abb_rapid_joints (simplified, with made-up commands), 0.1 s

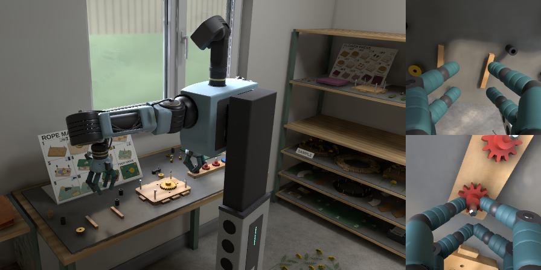R joints 83 57 -126 128 -122 60 67, 303 -203 52, 0 0 -100, -97 -24 0, 12, tips 18 -14 130, 19 14 130, -19 6 127, -19 -5 127. L joints 99 76 -124 124 -103 68 -40, 364 300 128, 0 0 -100, 0 -100 0, 33, tips 19 25 131, 19 -25 131, -19 -25 131, -19 25 131. Torso joints 764. Base. Camera -686 1075 820, 56 -76 -34, -79 -61 4
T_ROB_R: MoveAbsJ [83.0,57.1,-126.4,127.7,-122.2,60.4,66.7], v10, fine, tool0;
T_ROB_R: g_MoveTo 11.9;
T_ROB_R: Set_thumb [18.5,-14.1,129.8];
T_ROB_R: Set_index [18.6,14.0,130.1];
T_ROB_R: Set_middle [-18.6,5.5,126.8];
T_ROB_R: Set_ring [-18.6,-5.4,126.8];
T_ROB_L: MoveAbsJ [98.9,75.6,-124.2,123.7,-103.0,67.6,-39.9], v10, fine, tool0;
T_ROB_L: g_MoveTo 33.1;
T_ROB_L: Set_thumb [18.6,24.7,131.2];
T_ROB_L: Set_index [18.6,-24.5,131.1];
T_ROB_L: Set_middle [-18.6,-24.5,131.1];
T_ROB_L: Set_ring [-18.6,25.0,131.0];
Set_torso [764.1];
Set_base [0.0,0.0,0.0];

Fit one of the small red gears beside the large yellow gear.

T_ROB_R: MoveAbsJ [83.4,57.5,-126.3,128.2,-121.9,60.8,66.5], v20, fine, tool0;
T_ROB_R: g_MoveTo 0.4;
T_ROB_R: Set_thumb [18.4,0.4,123.8];
T_ROB_R: Set_index [18.6,-10.0,119.1];
T_ROB_R: Set_middle [-18.6,-8.1,119.3];
T_ROB_R: Set_ring [-18.6,8.2,119.3];
T_ROB_L: g_MoveTo 33.7;
T_ROB_L: Set_thumb [18.6,24.9,131.2];
T_ROB_L: Set_index [18.6,-24.8,131.2];
T_ROB_L: Set_middle [-18.6,-24.8,131.2];
T_ROB_L: Set_ring [-18.6,25.5,131.4];
